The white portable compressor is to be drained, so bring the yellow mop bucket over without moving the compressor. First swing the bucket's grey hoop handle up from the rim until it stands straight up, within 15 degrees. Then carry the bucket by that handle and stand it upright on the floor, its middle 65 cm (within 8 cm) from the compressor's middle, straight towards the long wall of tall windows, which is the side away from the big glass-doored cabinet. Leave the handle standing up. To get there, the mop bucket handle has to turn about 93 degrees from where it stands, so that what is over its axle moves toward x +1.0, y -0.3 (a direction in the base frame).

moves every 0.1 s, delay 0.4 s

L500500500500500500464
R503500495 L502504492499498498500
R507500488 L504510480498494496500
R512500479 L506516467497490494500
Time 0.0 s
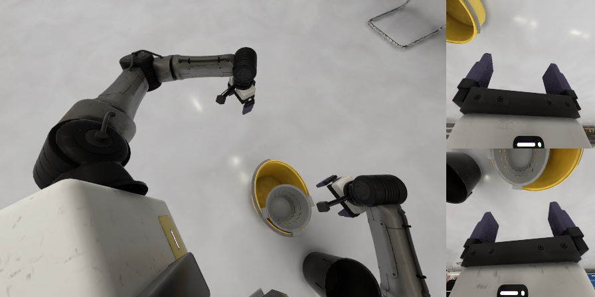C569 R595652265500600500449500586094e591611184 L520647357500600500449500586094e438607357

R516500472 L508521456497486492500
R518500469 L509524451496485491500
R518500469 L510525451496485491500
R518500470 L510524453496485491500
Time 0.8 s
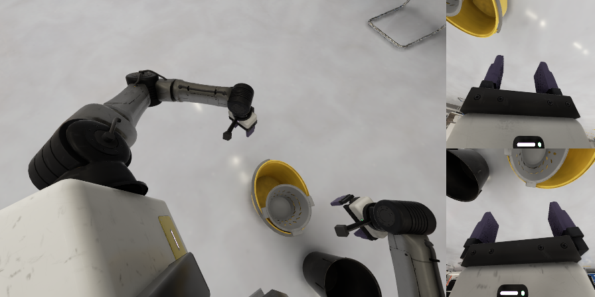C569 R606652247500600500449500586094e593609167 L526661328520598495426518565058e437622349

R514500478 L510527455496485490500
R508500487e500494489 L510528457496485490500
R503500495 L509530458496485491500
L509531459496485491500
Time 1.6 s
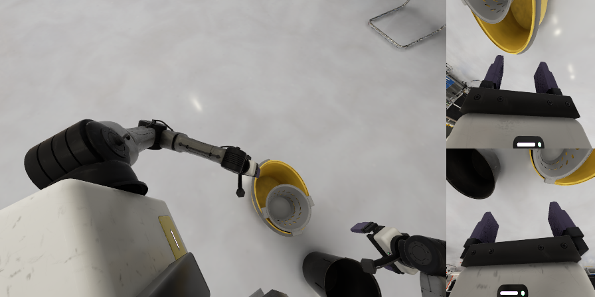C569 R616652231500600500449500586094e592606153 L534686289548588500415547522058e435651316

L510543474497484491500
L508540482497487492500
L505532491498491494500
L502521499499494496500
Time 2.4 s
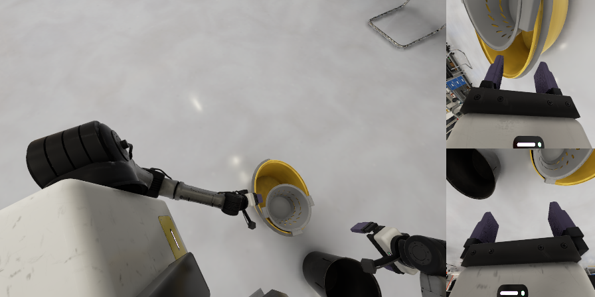C569 R616652231500600500449500586094e592606153 L542716268565574514427567484058e434662277

L499516501500499498500e501501497
L499529502501498495500e502501490
L503533503501499493500
L508531502501500493500
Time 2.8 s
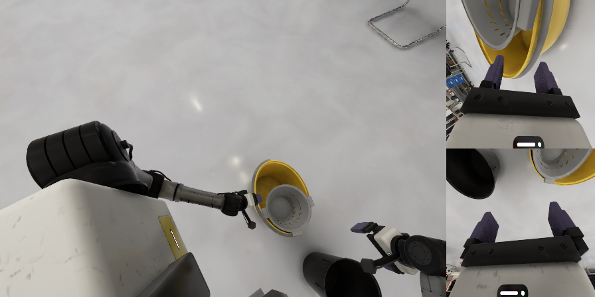C569 R616652231500600500449500586094e592606153 L542717268565574515428567484058e434662276

L513525503502500494500
L516519503501500496500
L515511503
L512502503
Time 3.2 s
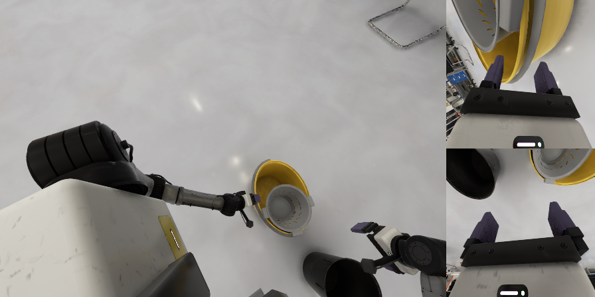C569 R616652231500600500449500586094e592606153 L543730269572568517434574484058e438662270

L506492503
L501485501
L499482500500500500500e491500512
L499481499e491500511
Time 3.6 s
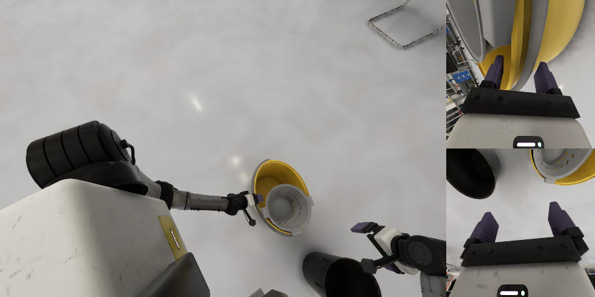C569 R616652231500600500449500586094e592606153 L549735271574565517437576485058e445662266

L500480500e491500509
L502482500500500500486e494500508
L508481501
L515480502500500502472
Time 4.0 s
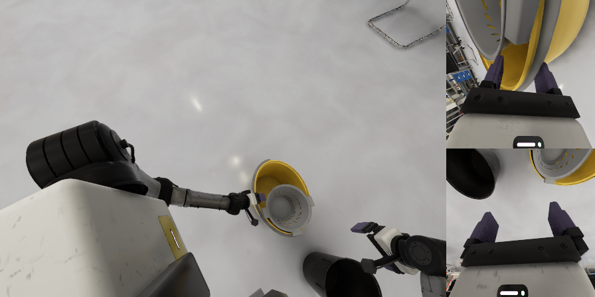C569 R616652231500600500449500586094e592606153 L550728271574565518437576485058e442662271

L521479503499500506500
L525478504498500509475
L525480503496500513500
L522483503496500517500e537497514
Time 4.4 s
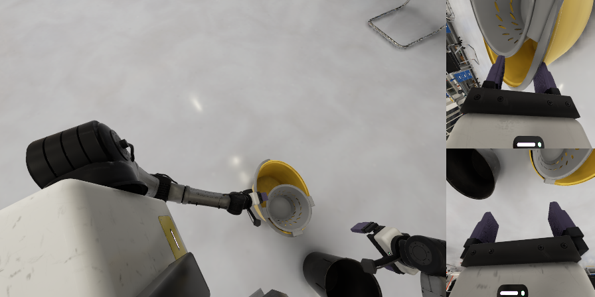C569 R616652231500600500449500586094e592606153 L552719271573566518436575485045e443662274

L519486502496500519500e539495512
L517489503495500519500
L517491504495500519500
L518491504496500518500
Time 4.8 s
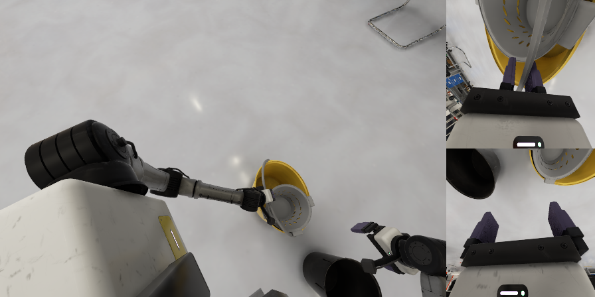C569 R616652231500600500449500586094e592606153 L562711272559580514422560482020e455662281

L519493504496500518500
L519495504495500518480
L517496504496500517500
L515497504497500516500
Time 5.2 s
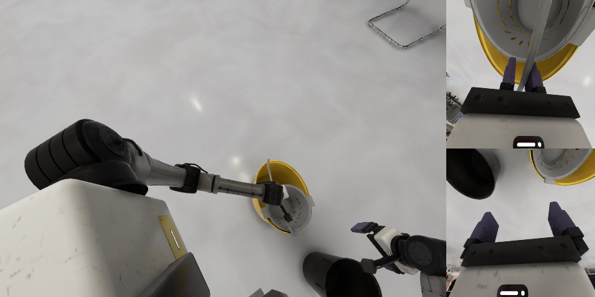C569 R616652231500600500449500586094e592606153 L570706274534594508409535478020e473659282

L513498503497500513500
L510498502498500509500
L504499501499500505500
hold
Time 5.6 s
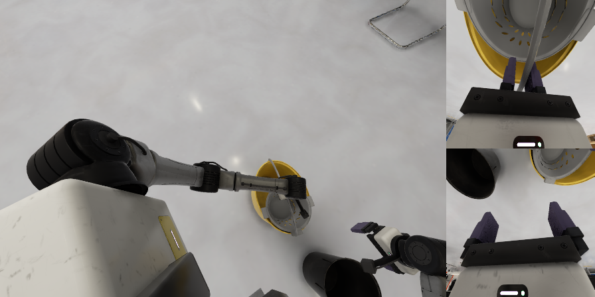C569 R616652231500600500449500586094e592606153 L577705276508600502403509477010e492651282

hold
L500499500
hold
hold
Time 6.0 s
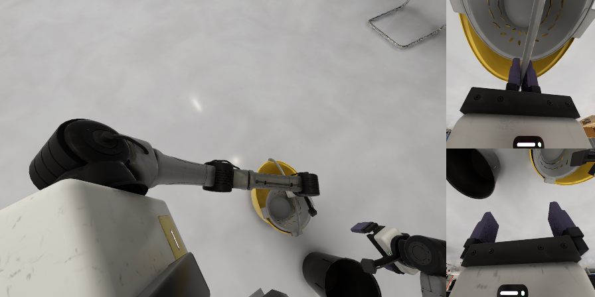C569 R616652231500600500449500586094e592606153 L580705276499600500403499477008e499647281

L500492500
L499483500
L498474501
L495467502e492504509
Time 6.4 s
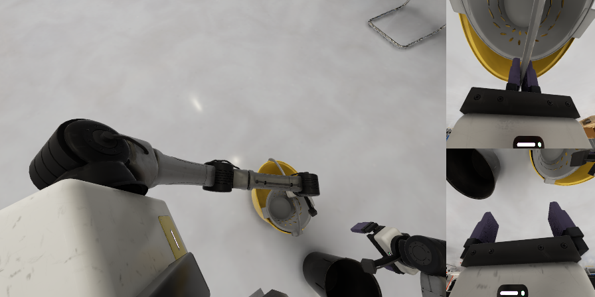C569 R616652231500600500449500586094e592606153 L580705276499600500403499477007e499647281

L491468504
L487473505
L484482505
L484488504
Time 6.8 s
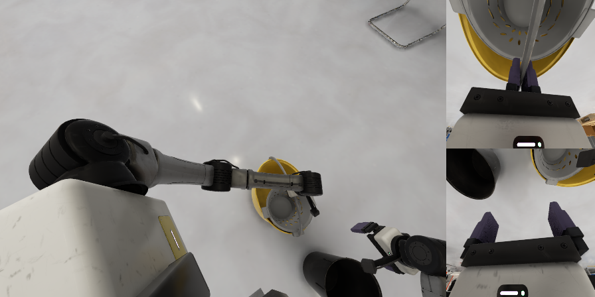C569 R616652231500600500449500586094e592606153 L578695277499600500403499477008e497648283

L484494504
L486496505
L489498504
L493498503
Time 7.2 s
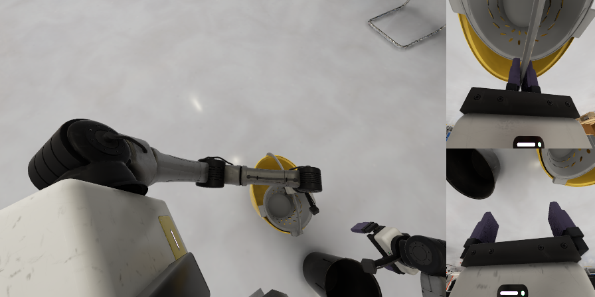C569 R616652231500600500449500586094e592606153 L571687278499600500403499477007e491651286

L497497501
L500497500
hold
hold
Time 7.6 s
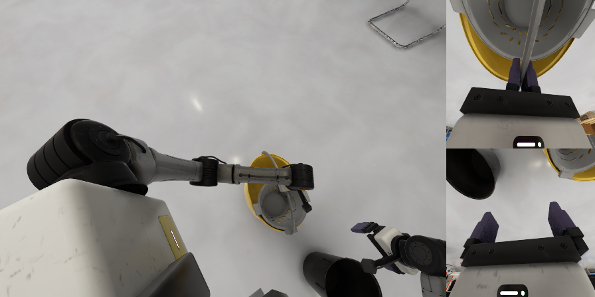C569 R616652231500600500449500586094e592606153 L566687280499600500403499477007e486653287

hold
hold
L501497501
hold
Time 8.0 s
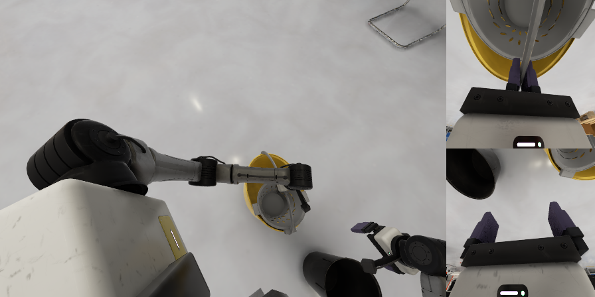C569 R616652231500600500449500586094e592606153 L566687280499600500403499477007e486653287

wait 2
B500500501
B499500504
B499500509
B498500515
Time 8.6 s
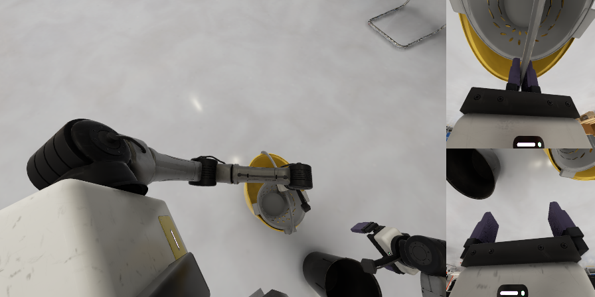C569 R616652231500600500449500586094e592606153 L566687280499600500403499477007e486653287

B497500520
B496500525
L500498501 B496500529
B495500534
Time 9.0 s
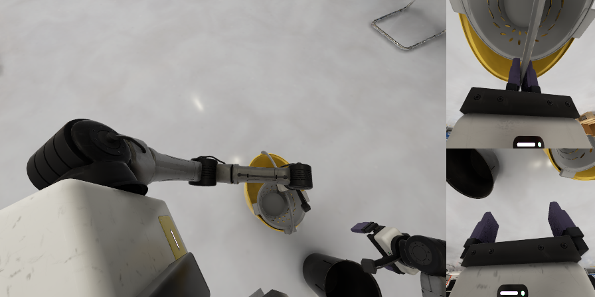C569 R616652231500600500449500586094e592606153 L566687280499600500403499477007e486653287

B494501538
B493501542
B492501547
B490502551
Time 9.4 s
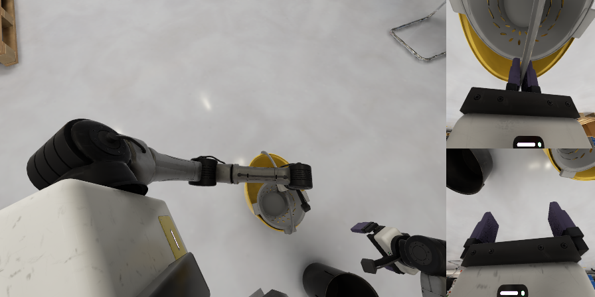C569 R616652231500600500449500586094e592606153 L566687280499600500403500477007e486653287

B489502555
L500498500499500500500 B488503559
B487504562
L500497501 B486505565
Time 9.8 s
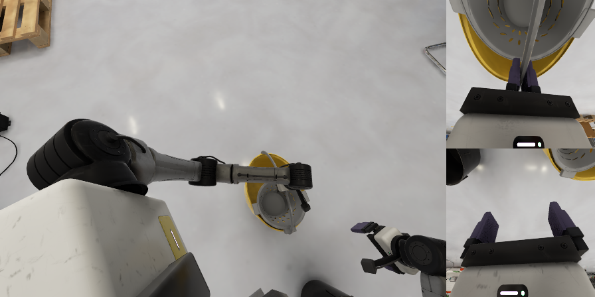C569 R616652231500600500449500586094e592606153 L566687280500600500403500477007e485653287

B485507569
B484508572
B482509574
B482511576
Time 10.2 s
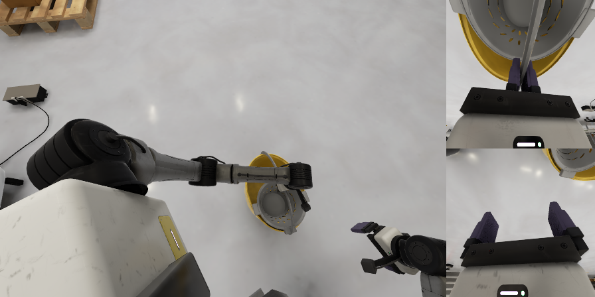C569 R616652231500600500449500586094e592606153 L566687280500600499403499477007e485653287

B482513578
B482514580
B482516582
B483518584
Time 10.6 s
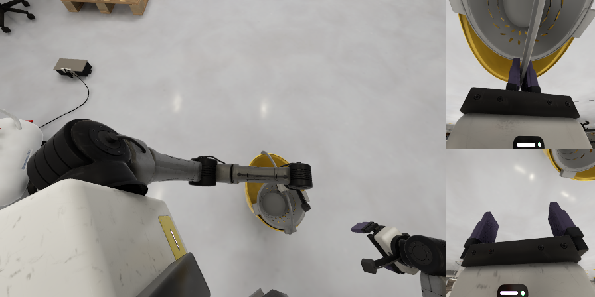C569 R616652231500600500449500586094e592606153 L566687280500600500403500477007e485653287

B484519584
B484520584
B485522585
B487523585
